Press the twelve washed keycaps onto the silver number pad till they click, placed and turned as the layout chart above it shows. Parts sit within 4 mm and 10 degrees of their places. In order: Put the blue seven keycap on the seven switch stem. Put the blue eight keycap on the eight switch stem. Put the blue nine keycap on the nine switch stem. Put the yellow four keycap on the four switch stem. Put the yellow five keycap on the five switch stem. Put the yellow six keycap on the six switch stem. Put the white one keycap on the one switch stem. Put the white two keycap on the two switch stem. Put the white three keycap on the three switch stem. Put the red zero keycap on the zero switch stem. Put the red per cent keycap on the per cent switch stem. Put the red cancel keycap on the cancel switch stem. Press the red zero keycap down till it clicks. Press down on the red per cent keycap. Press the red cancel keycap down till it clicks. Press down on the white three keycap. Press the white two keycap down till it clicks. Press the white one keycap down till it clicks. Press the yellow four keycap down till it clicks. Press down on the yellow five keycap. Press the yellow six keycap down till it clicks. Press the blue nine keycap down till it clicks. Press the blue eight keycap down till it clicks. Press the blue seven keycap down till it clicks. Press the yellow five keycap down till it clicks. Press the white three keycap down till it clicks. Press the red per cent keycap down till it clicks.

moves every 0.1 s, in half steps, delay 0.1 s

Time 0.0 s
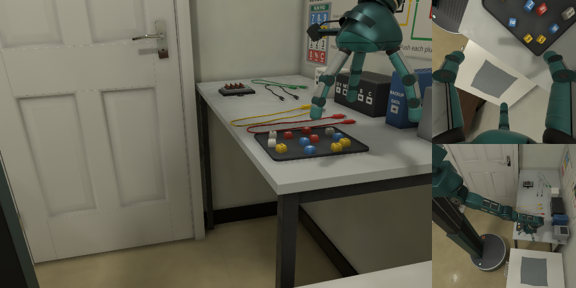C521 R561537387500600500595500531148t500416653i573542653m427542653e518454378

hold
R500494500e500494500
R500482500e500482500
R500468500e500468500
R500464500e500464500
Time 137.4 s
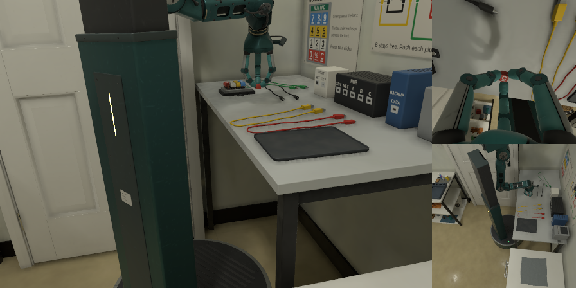C521 R528548516500600499492499400015t500485651i515509652m487508652e471484464

R462500612
R460500598502496500500
R461500584
R462500573502496500500
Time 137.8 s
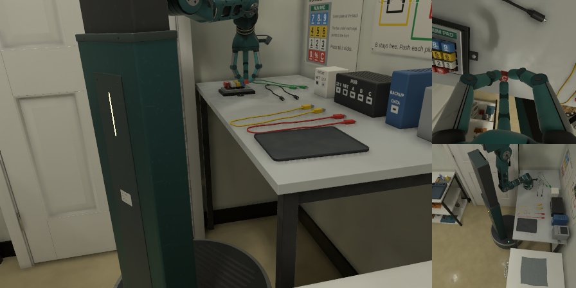C521 R520548537500600499495499400015t500485651i515509652m487508652e480485467

R463500567
R464500565502498502500
R468500562502498502500
R469500556502496500500
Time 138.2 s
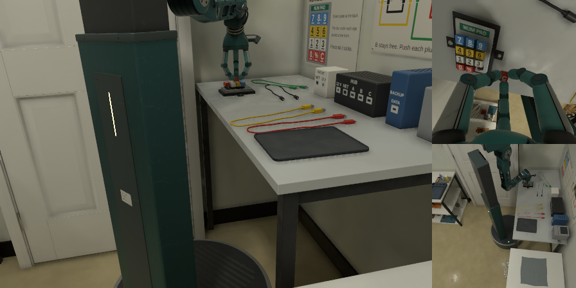C521 R513548550500600500496500400015t500485651i515509652m487508652e484485473

R471502547
R478508538500498500500
R484514527
R489516518
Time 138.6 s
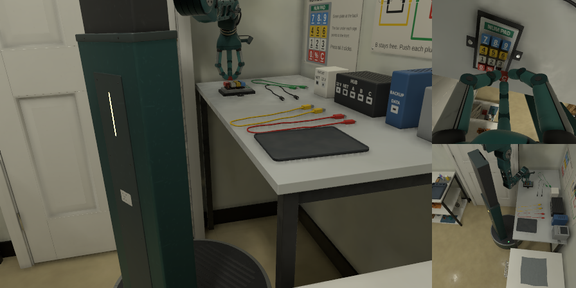C521 R508550558500600499498499400015t500485651i515509652m487508652e486485479

R496514511
R499510504
R498506500
R498506500
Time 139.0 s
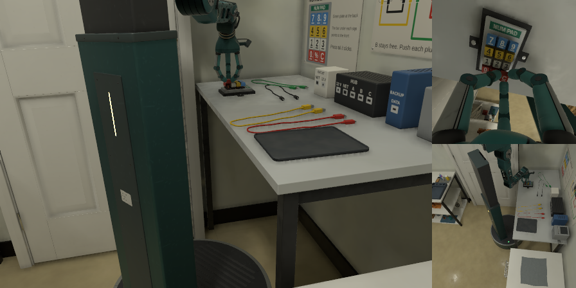C521 R507552560500600500498500400015t500485651i515509652m487508652e486485480

R500508500
hold
R502502500
hold
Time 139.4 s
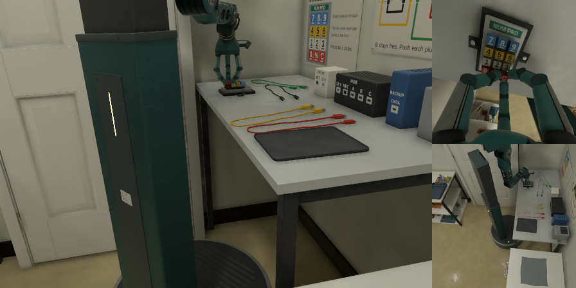C521 R507553560500600500498500400015t500485651i515509652m487508652e486485480

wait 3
R498502500t500501499i498499499m501500499
R498504500500498500500t500499500i499500500m501500500
R498504500i501501500m499500500
Rt500498500i502501500m499501500
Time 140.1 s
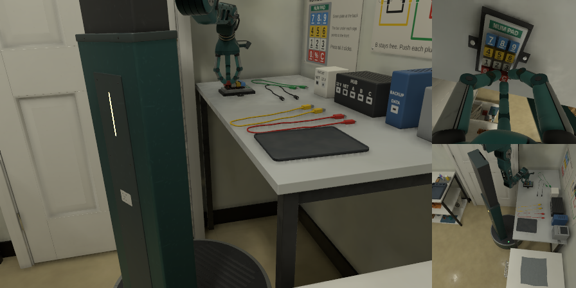C521 R507553560500600500499500400016t500485651i515509652m486508652e486485480

hold
Rm499501500
R500494500
R500486500
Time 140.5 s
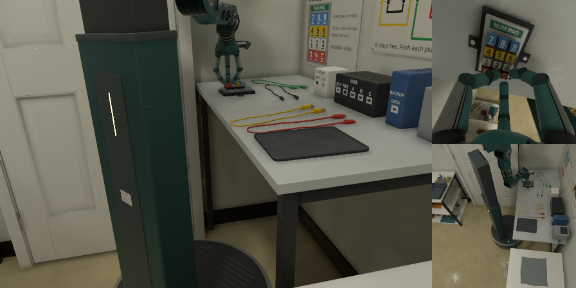C521 R507553560500600500499500400019t500483651i517510652m485509652e486485480

R500482500t500498501
R500484500t500496501i502501500m497502500
R500490500t500490501i507504500m491505500
R500494500t500485500i512507500m487508500
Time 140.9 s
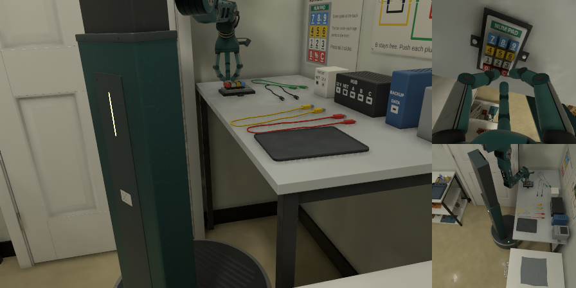C521 R507550560500600500499500400023t500481652i518510652m484509652e486485480

Rt500482500i515509500m484509500
Rt500481500i516509500m483510500
Rt500486500i513507500m487508500
hold
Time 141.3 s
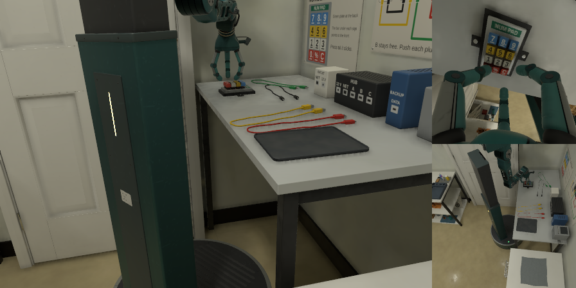C521 R507550560500600500499500400063t500459652i534520652m466520652e486485480

hold
R500500498500498500500
R499502494500494500500
R496504490500490500500
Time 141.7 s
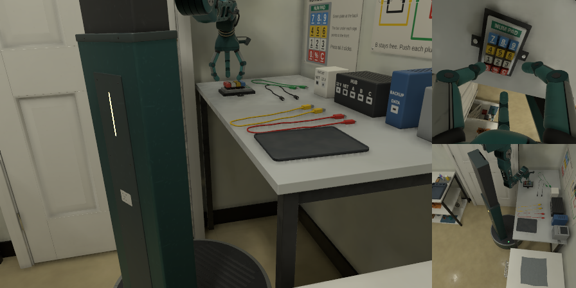C521 R507550560500600500500500400074t500454652i539523652m461523652e486485479

R496506490500488500500
R497510492500488500500
R497512494500492500500
R497510496500496500500
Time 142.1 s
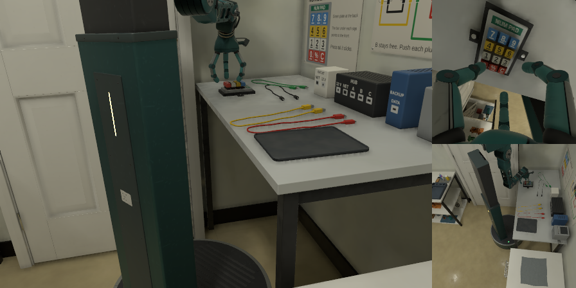C521 R506551558500600500508500400075t500454652i539523652m461523652e486485478

R500504498500498500500
hold
hold
R500506500
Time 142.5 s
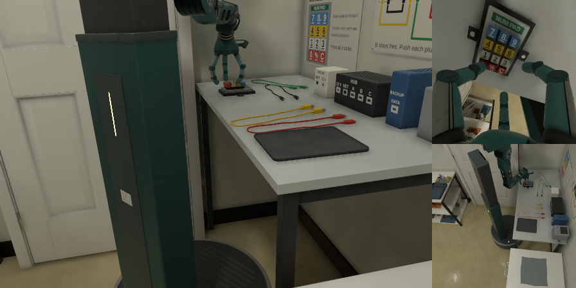C521 R506552557500600500509500400075t500454652i539523652m461523652e486485478

R500512500
R500522498
R501526496
R501526494
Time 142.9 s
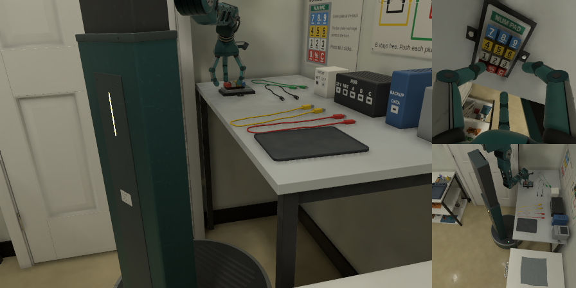C521 R506554558500600501509501400074t500455652i539523652m461523652e486485478

Rt500499501
R501502494
R501482494t500498502
R504480485
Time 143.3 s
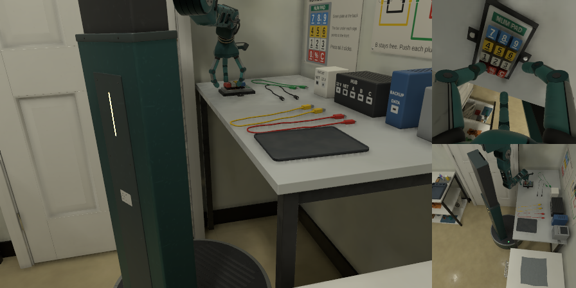C521 R506554557500600502509502400075t500453652i539523652m461523652e485485477

R507492470t500500501
R505518469t500501500
R501532482
R501530494t500501499
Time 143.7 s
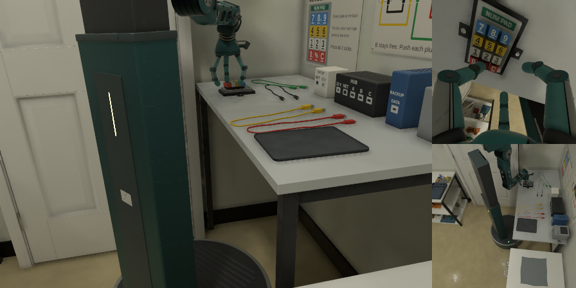C521 R507554553500600501509501400076t500453653i539523652m460523652e484485475

hold
R499502494t500502500
R501482494
R503480483t500504500
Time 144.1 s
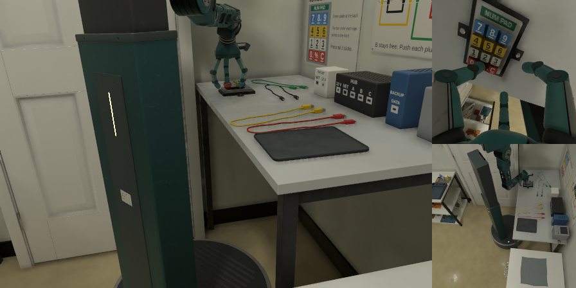C521 R507554552500600502509502400076t500453652i539523652m460523652e484485473

R507492470t500502500
R505516471t500501500
R503534481t500499500
R501530496
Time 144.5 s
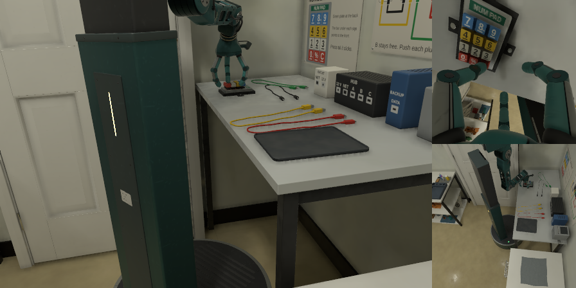C521 R508554548500600501509501400074t500456652i539523652m460523652e483485471

Rt500498501
R502502498
R504482499t500497502
R517480507t500498502
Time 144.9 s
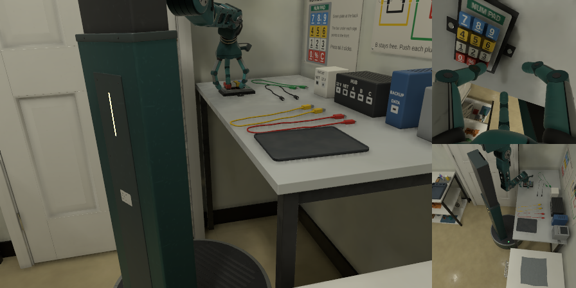C521 R508554548500600502509502400075t500454652i539523652m460523652e483485470

R532490511
R525516504t500501500
R511534496
R501530496
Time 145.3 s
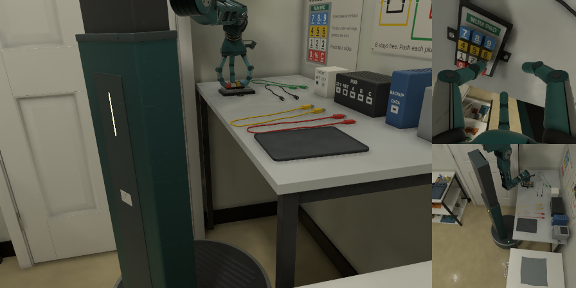C521 R512554549500600501509501400075t500453653i539523652m460523652e484485474

R501524492t500501500
R501504494
R500482500t500502500
R495482521t500503500
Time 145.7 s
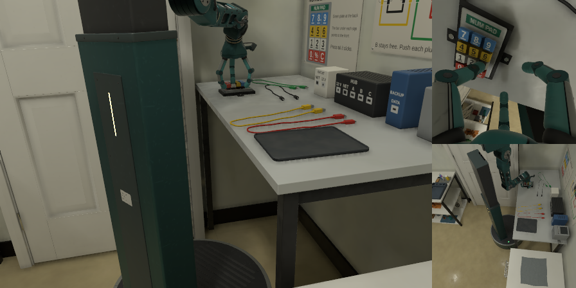C521 R513554549500600502509502400076t500453652i539523652m460523652e484485473

R492492536t500502500
R494516523t500500501
R497532505t500499500
R499530494t500499500
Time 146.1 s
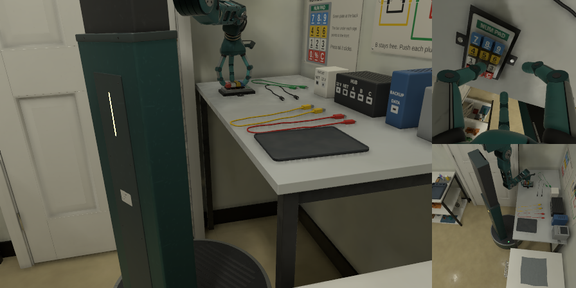C521 R512554554500600500509500400074t500455652i539523652m460523652e486485477

hold
R499502494
R498482502t500498501
R493480521t500500501
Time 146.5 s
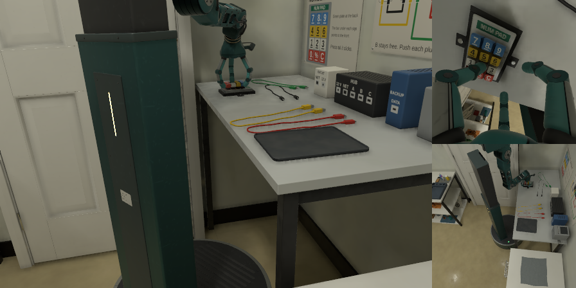C521 R512554553500600502509502400075t500454652i539523652m460523652e486485477

R492490534
R493516521
R499532504
R501532496
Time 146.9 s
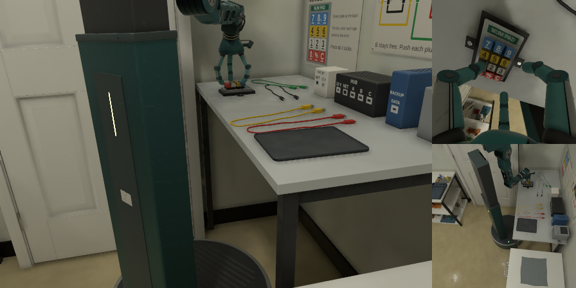C521 R511554559500600500509500400075t500454653i539523652m460523652e487485481

R501524492
R501502494
R500482500
R501480504
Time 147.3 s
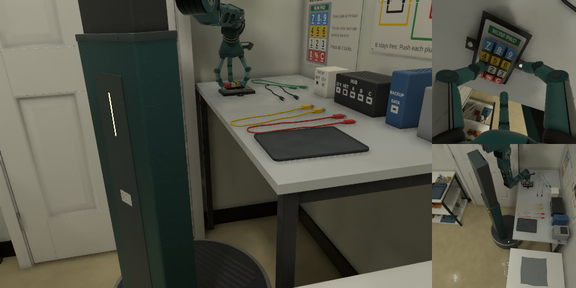C521 R511554558500600502509502400076t500453653i539523652m460523652e487485480

Rt500501500
hold
hold
R517500503
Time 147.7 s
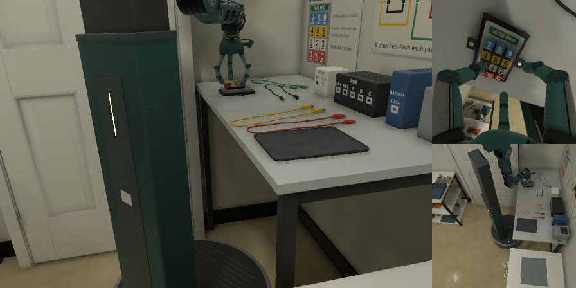C521 R511552558500600500509500400075t500454653i539523652m460523652e487485481

R534506508
R529522505
R512538498
R501534494
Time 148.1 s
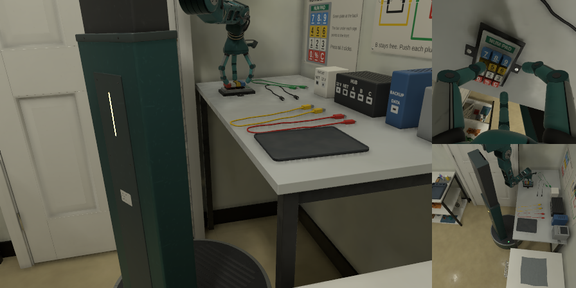C521 R515554560500600501509501400074t500455652i539523652m460523652e489484483

hold
R501504494t500498501
R501482496t500499501
R504480487
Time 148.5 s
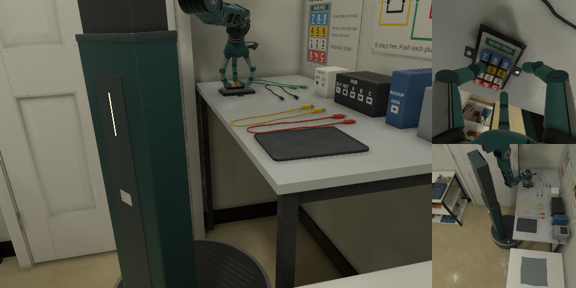C521 R515554559500600502509502400075t500453652i539523652m460523652e488485482

R505492471
R503518467
R503534479t500501500
R501532492
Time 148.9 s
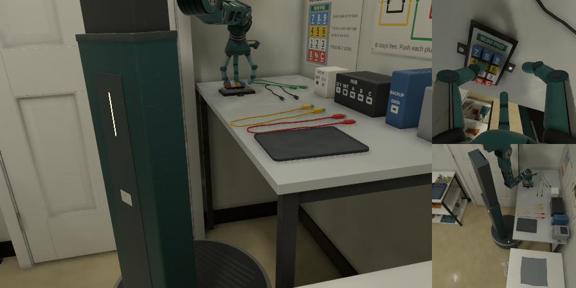C521 R516554555500600501509501400076t500453653i539523652m460523652e488485480

hold
R499504496
R501482496t500503500
R503480483t500504500
